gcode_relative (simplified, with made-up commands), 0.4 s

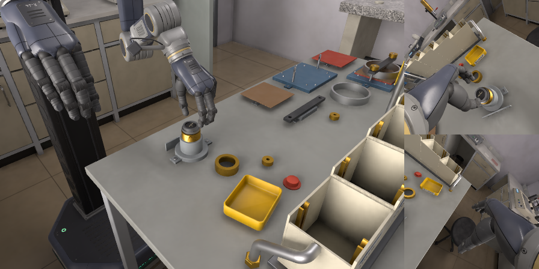R 467 -156 285, 0 0 -100, 100 0 0, 96, tips 15 -12 123, 21 106 124, 4 106 125, -13 107 122, -28 104 102. L 459 108 117, 0 1 -100, -100 3 0, 48, tips 15 -16 124, 24 -79 125, 6 -80 125, -10 -40 65, -21 -39 59. Base. Camera 911 -304 506, -58 56 -59, 70 71 -1

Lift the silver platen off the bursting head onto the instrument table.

T1 G91 G1 X0.1 Y0.2 Z0.0
T2 G91 G1 X-9.4 Y-1.0 Z-22.6 A0.1 B0.1 C-12.3 S39.8
T2 M100 (thumb) 0.1 -4.9 0.0
T2 M100 (index) 0.0 7.0 0.0
T2 M100 (middle) 0.7 6.8 -0.2
T2 M100 (ring) -0.1 0.0 1.2
T2 M100 (little) 0.2 -0.2 1.1
